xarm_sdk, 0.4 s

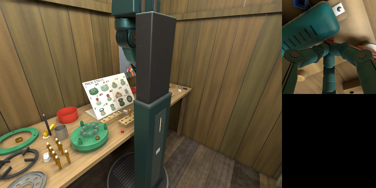R 140 -514 860, 0 0 -100, -50 86 0, 1, tips 0 -8 153, 7 4 153, -8 5 153. Base. Camera -479 551 1352, 58 -71 -40, -77 -64 1
arm.set_servo_cartesian([140.0, -513.5, 859.6, -180.0, 0.1, -149.8])
arm.set_gripper_position(4)
arm.move_thumb(0.0, -8.5, 152.8)
arm.move_index(7.2, 4.2, 152.9)
arm.move_middle(-7.9, 4.6, 153.2)
base.move(0.0, 0.0, 0.0)

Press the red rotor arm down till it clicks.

arm.set_servo_cartesian([140.0, -513.7, 852.5, -180.0, 0.1, -149.8])
arm.set_gripper_position(0)
arm.move_thumb(0.0, -3.2, 150.2)
arm.move_index(0.0, 0.1, 149.5)
arm.move_middle(-0.4, 0.3, 149.7)
base.move(-0.1, 0.0, 0.0)
